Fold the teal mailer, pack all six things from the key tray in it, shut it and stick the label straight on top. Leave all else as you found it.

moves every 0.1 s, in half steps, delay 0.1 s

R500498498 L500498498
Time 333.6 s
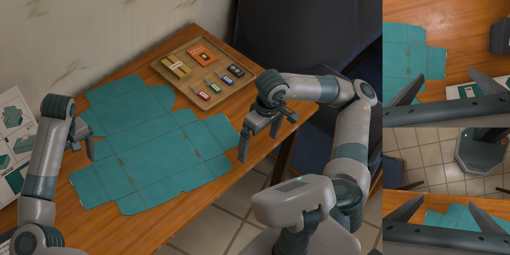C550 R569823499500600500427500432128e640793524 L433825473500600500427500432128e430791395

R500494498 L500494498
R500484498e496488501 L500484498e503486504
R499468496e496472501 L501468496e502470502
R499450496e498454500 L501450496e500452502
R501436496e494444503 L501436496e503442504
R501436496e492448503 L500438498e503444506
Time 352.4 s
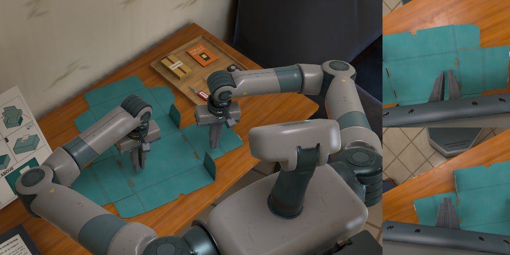C550 R535839515500600500400500491028e618775525 L477846490500600500414500450000e423780420

R443506554502590500540 L450490404
R438514537502590502537 L451490406
R433526509502590502500 L453498406
R425536484502590502500 L455510405
R420544465502590502500 L459524405
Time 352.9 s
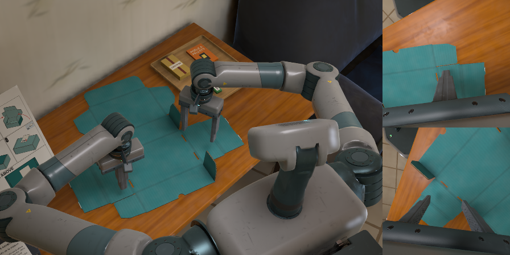C550 R522841524501600500416501554089e605779524 L467844470500600500414500450000e413779402

R423546456502586502500 L464532412
R445534467502562502500 L477526437
hold
L498504488
hold
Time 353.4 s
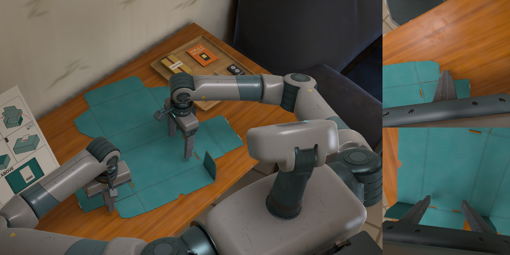C550 R510848518501600500449500586089e595785521 L461849457500600500414501450000e409780390

hold
R502498498500500500500
hold
R501508496500502500500 L500498500
R501526496 L498498500
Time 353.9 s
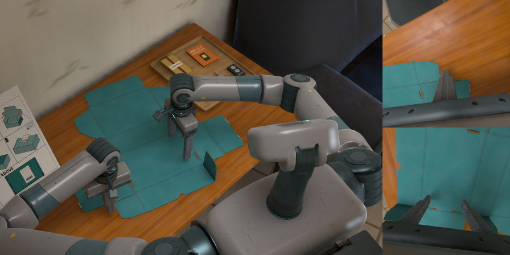C550 R510849518501600500449500586089e595785521 L461849457500600500414500450000e409780390

R501538496 L500510500
R501538496 L504526501
R502532498 L510538503
R502530498 L513538504
R502526500 L513528508
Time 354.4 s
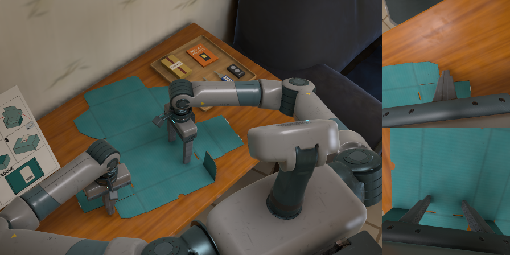C550 R510855517500600500450500587089e595788519 L461854457500600499414500450000e410783390

L517514510
L517506510
L514502510
L509498507
L509492507
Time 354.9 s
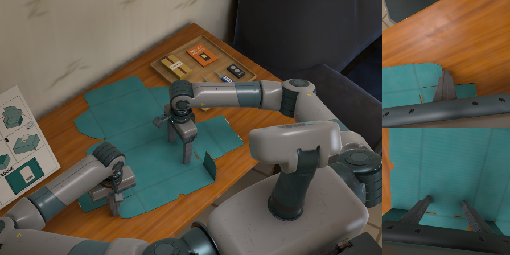C550 R510855517500600500450500587089e595788519 L463856458500600499414499449000e411784393

L509484507505502493500
L511474509510502484500
L514466510517500473500
L517464510519500465500e477484433
L520464511523500460500
